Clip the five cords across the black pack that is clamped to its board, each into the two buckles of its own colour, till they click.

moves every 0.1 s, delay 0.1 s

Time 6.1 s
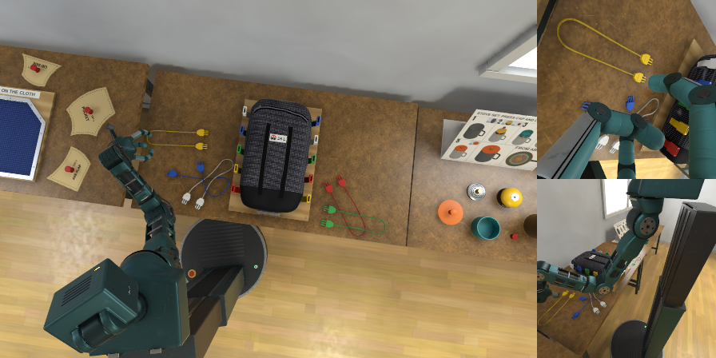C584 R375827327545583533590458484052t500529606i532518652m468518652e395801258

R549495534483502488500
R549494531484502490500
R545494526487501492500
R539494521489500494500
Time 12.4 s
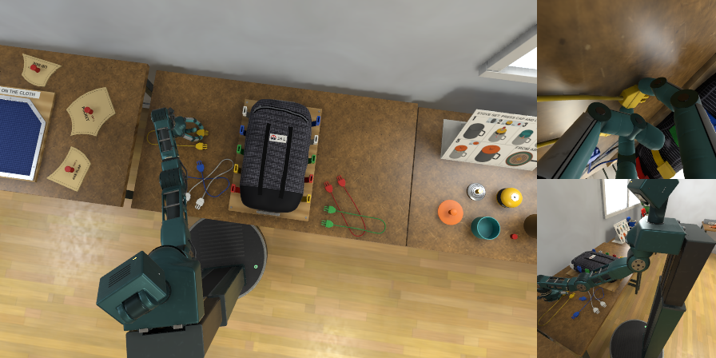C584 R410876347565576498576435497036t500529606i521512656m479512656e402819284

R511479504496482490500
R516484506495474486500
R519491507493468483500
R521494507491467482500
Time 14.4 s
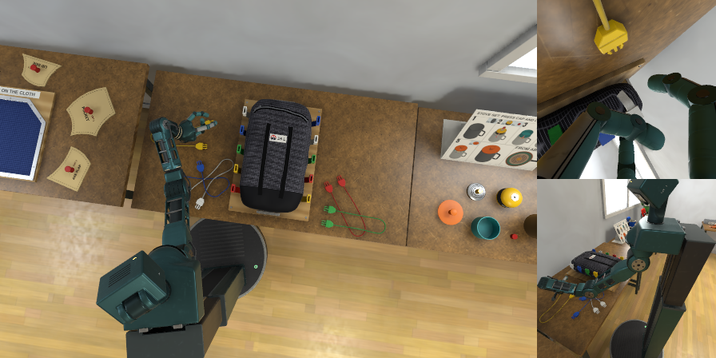C584 R427864354575548546513421560051t500530606i532518652m469518652e403831275

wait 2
R499493500501501501500
R497486501502504504500
R493487502504510511500
R490492503506517517500
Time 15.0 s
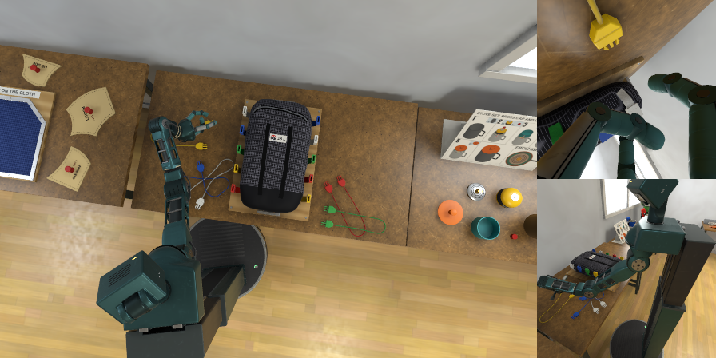C584 R426860354574550544519421558051t500530606i532518652m469518652e403828277

R487495503507522521500
R486498504508524523500
R487501504507522520500
R490505503505517516500
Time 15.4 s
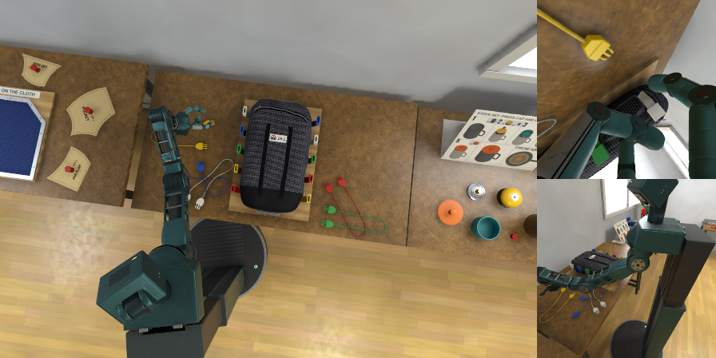C584 R420859355567569527559428536051t500529606i532518652m469518652e405820284

R494510502503510510500
R498513501501505505500
R499509501
R500503500500500501500
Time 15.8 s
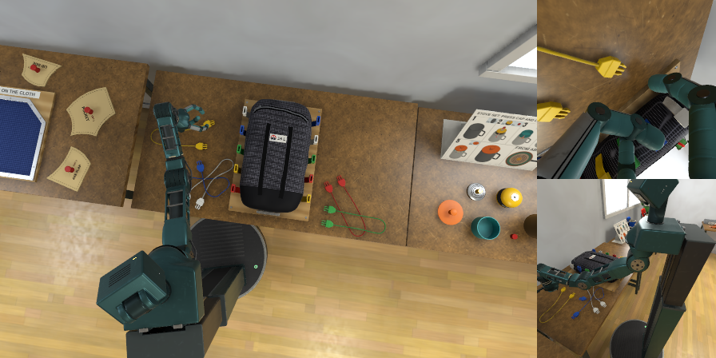C584 R417864356561576520572435524051t500530606i532518652m469518652e406819285

hold
hold
R500512500501502500500
R501523501501504500500
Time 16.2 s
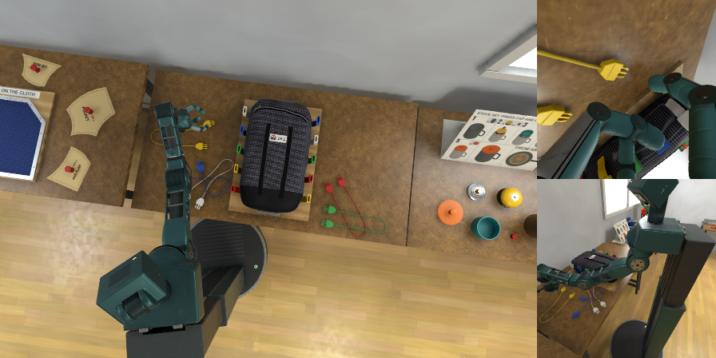C584 R417864356561577520573436524051t500529606i532518652m469518652e406819284

R501526501
R500524501
R500519500
R500513500
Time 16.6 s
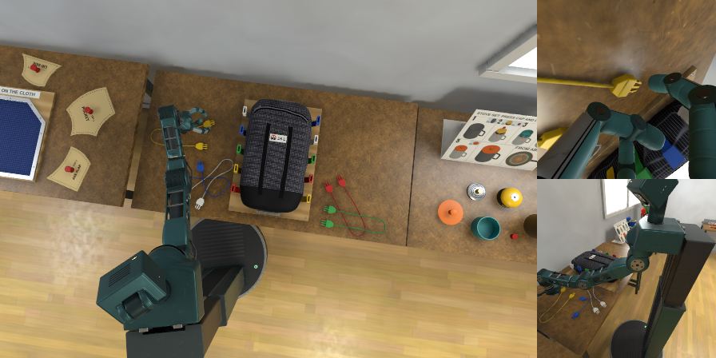C584 R417875356562576518573436521051t500530606i532518652m469518652e406819284

R500508500
R500504500
hold
hold
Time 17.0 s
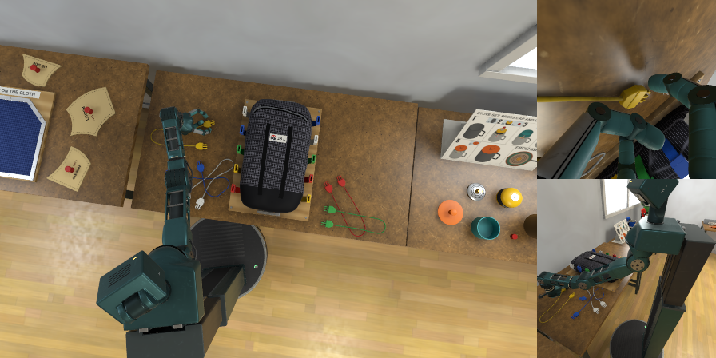C584 R417878356562576519573436521051t500529606i532518652m469518652e406819284

R500500500
hold
Ri490494500m509495500
Ri485491501m515491501
Ri485491500m515491500
Ri489493500m512493500
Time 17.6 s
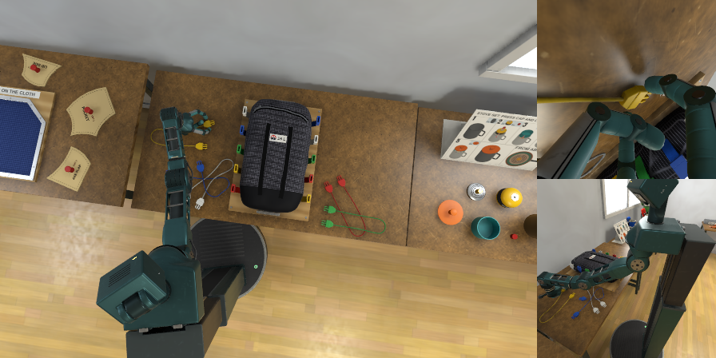C584 R417878356562577519573436521038t500529607i523513653m477513653e406819284

Ri485492497m515491497
Ri480489494m520489494
hold
hold
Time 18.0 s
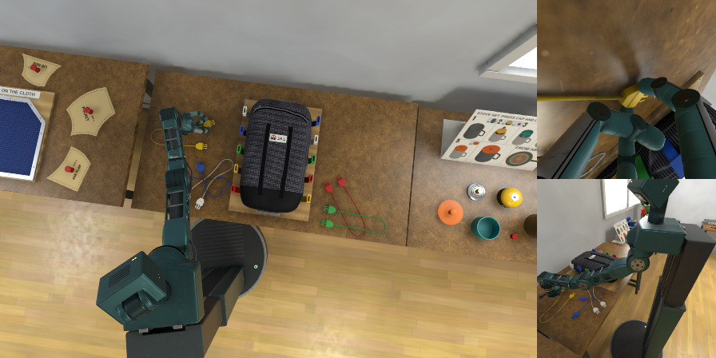C584 R417878356562576519573435521036t500530606i521512656m478513656e406819284

Rm520489492
hold
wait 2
R501492500499499499500
R503481500499497498500
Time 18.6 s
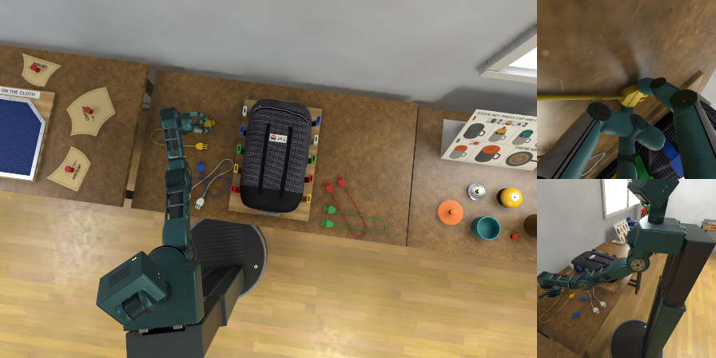C584 R417876356562576519573435522036t500530606i521512657m479512657e406819284

R506476500499491493500
R511479498497483487500
R515484498495476481500
R518490498493473477500
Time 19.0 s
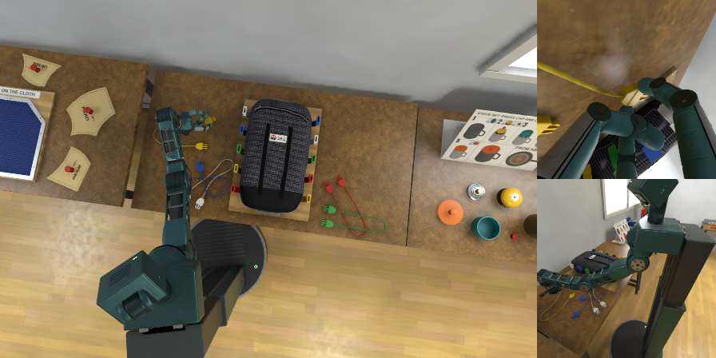C584 R422867356569565532553425540035t500529606i521512657m479512657e405824281

R519492497491471475500
R520491496489471475500
R519490494487472475500
R518488492485473475500
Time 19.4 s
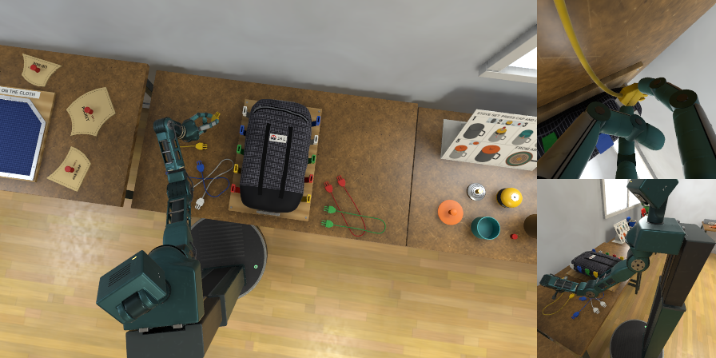C584 R431863355570546554501424565036t500530606i521512657m479512657e405834272

R518485490482474476500
R517483488480476476500
R516480485477479477500
R514477482475481478500
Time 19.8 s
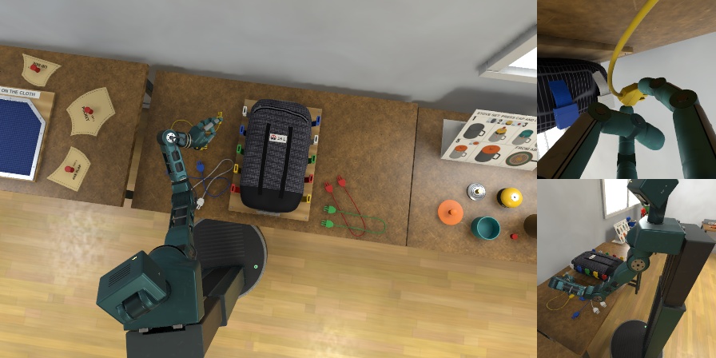C584 R438855350563541566452453574036t500529606i521512657m479512657e407842263

R512475479473483480500
R510474477472486481500
R508472474470489483500
R506471471469492486500
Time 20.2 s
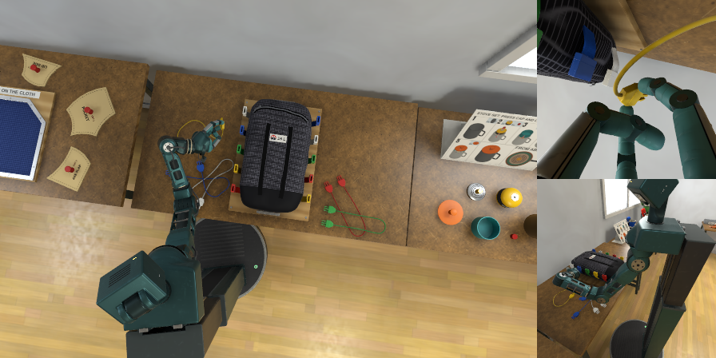C584 R443843340561551561429502570036t500530606i521512657m479512657e408845260

R506470469469494488500
R506470467468495489500
R507471464466497490500
R510473461464498491500
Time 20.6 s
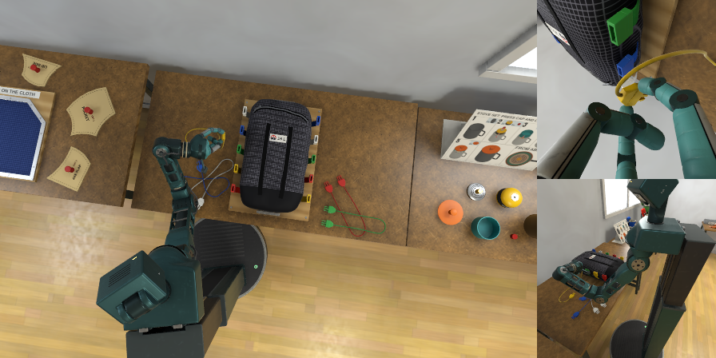C584 R446830324566565538427544553036t500530606i521512657m479512657e407843262

R515478459463499492500
R519485459464501492500
R519495464468501493500
R518504472474501495500
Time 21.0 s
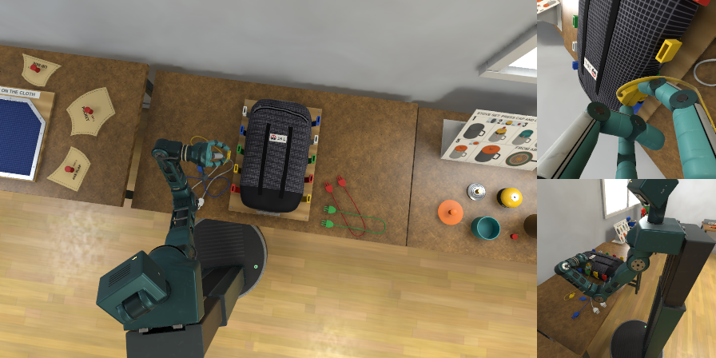C584 R453824306574567503434572522035t500529607i521512657m479512657e409843262

R513511482483501497500
R507514490490501498500
R502510496
hold
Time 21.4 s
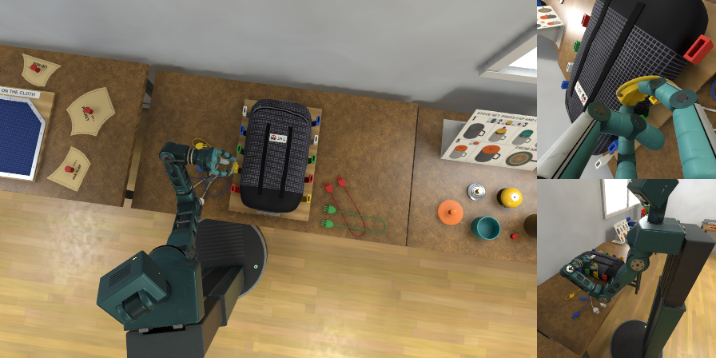C584 R457828300576564490436577509036t500530606i521512657m479512657e411847257

hold
hold
R500505502499498500500
R499511503499496501500
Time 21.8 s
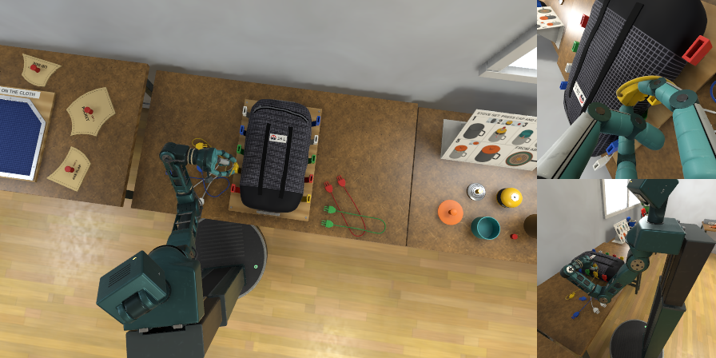C584 R457829301576564490436577508035t500529607i521512657m479512657e411847257

R499513502
R499511500
R500509500
R500508500
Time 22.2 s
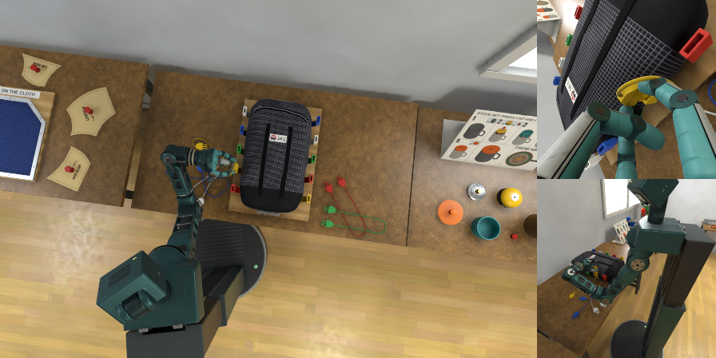C584 R457834301576565492436576506036t500530606i521512657m479512657e411849254

R500508500
R500509500
R500510500
R501512500
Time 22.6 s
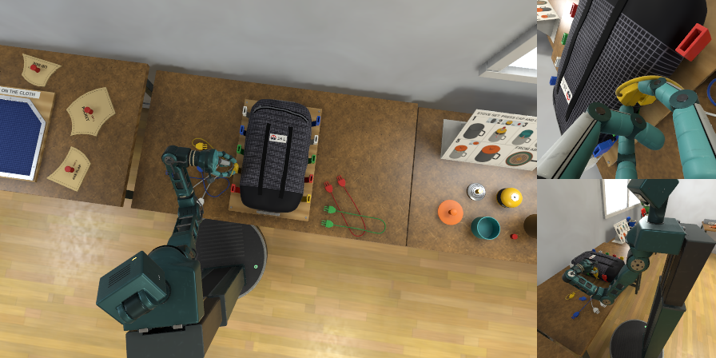C584 R456838301576565492436576506035t500529606i521512657m479512657e412849252

R503512501
R503515500
R504516500
R504514501
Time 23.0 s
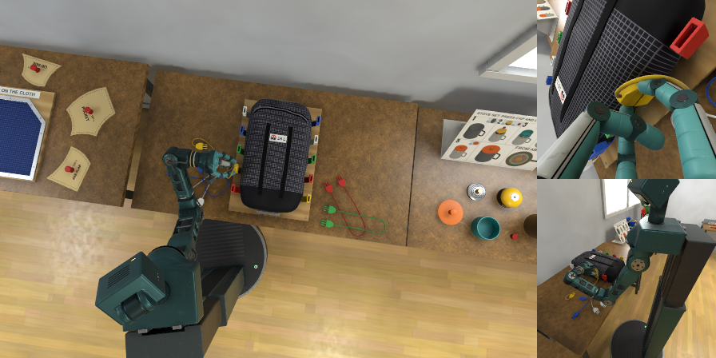C584 R456840301576564493436577507035t500530606i521512656m479512656e412850251

R505513501498500501500
hold
R506501500
R506496500
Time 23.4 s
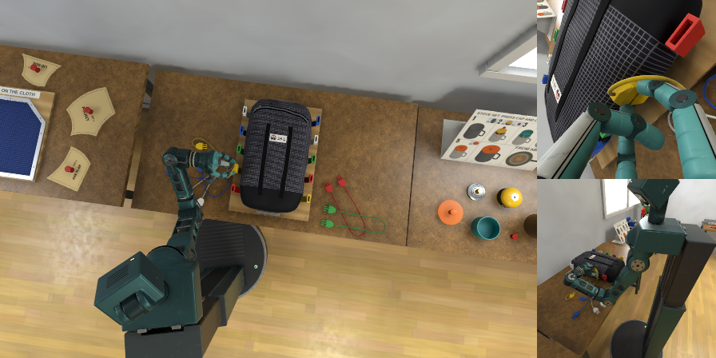C584 R456842301576565492435576505033t500530606i519511656m481511656e412850251

R505495500
R505495500
Ri481489492m516491493
R505497499
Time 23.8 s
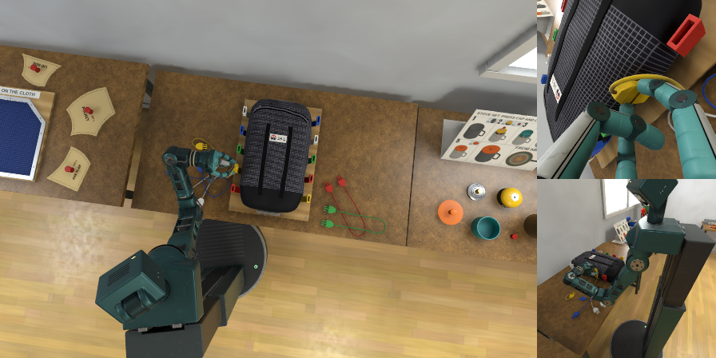C584 R456841301575565491435576505032t500529607i520512657m482510656e412850251

R502500499500500500500
Rm515492493
hold
hold
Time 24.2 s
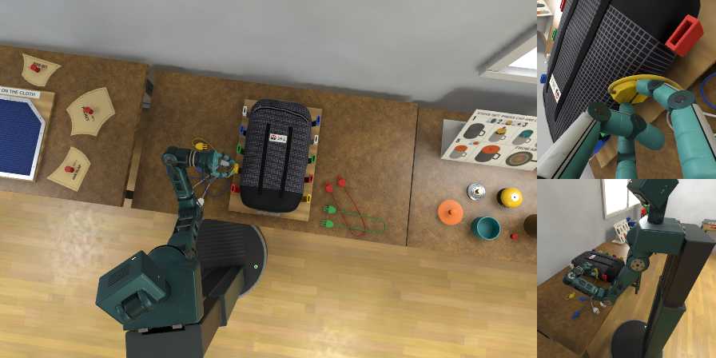C584 R455841301575566492434575505031t500530606i519511657m483510656e412850251

hold
Ri510506500m487507500
Ri517510500m484509500
Ri516509499m485509499
Ri516509499m484509499
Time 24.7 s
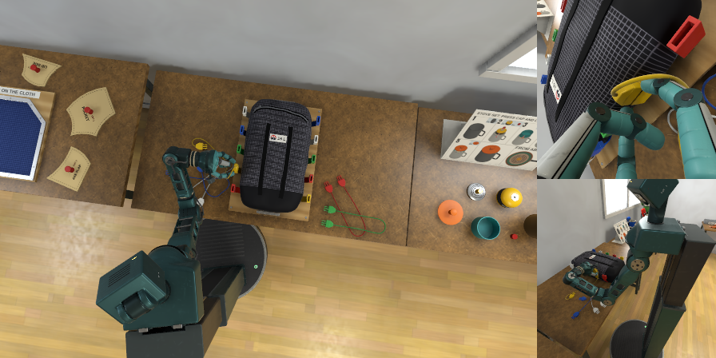C584 R456841301575566491435575505049t500529606i531518657m471517655e412850251

Ri503502498m495503499
Ri498499498m500500499
Ri495497497
Ri497498498m503498498
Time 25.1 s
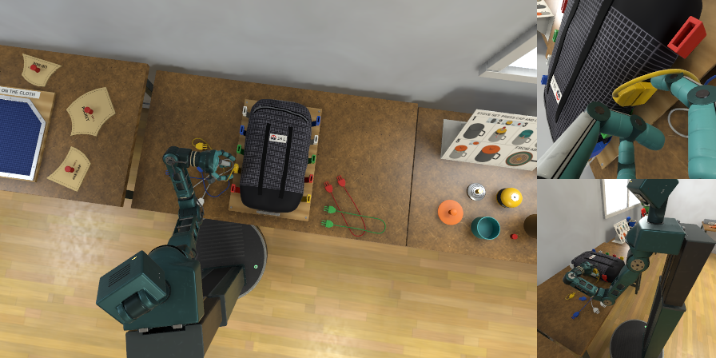C584 R456841301575565491435576505053t500529606i532519653m467519654e412850251

hold
hold
R492495505
R483490510500499500500
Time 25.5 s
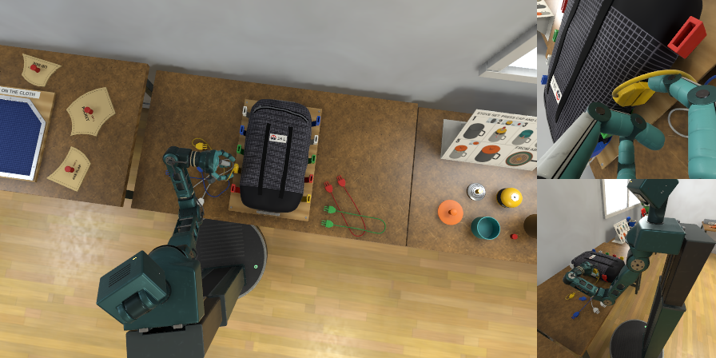C584 R455840302575565491435576505052t500530606i532518653m468518652e411850252

R477487513500498500500
R475486514500498500500
R477487512
R483490509500499501500
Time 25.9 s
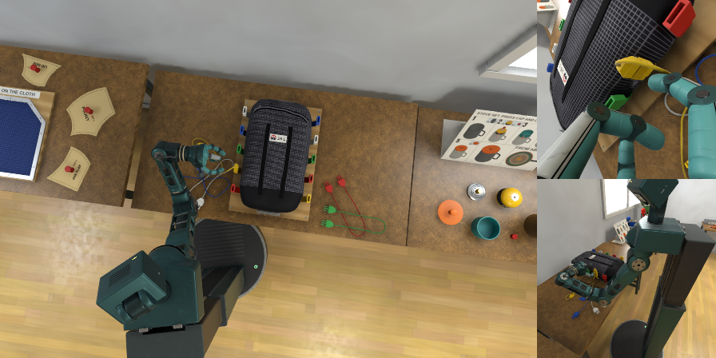C584 R445834307575565493435576504052t500529606i532518653m468518652e406845258

R491494505
hold
R500500500
hold
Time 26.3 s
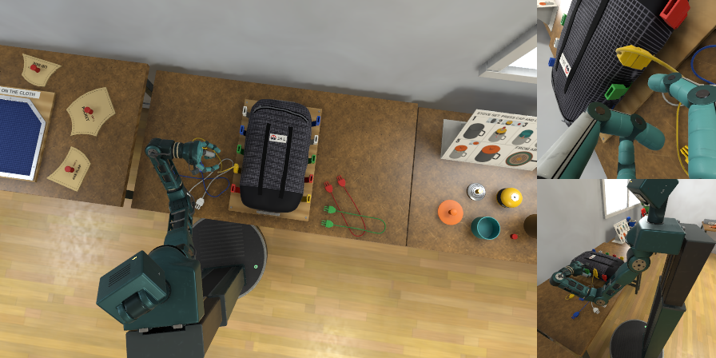C584 R442833309575566494434575503052t500530606i532518653m468518652e404844260

hold
R500495500e500496499
R500488500e500488500
R500480500e500482500
